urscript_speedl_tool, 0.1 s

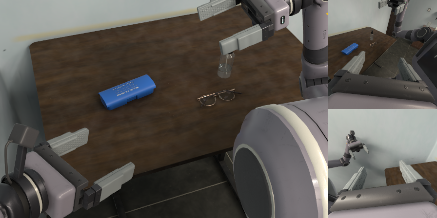R 104 385 562, -91 30 -29, -31 -4 95, 94. L -84 474 338, 62 32 71, 76 -2 -65, 94. Camera 790, 2 73 68, 100 -3 0

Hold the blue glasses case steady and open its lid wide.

speedl(in_tool([0.000, 0.005, 0.000, 0.01, 0.00, 0.04]), a=5) # right
rq_move(0) # right
speedl(in_tool([0.000, 0.000, 0.000, 0.00, 0.00, 0.00]), a=5) # left
rq_move(0) # left
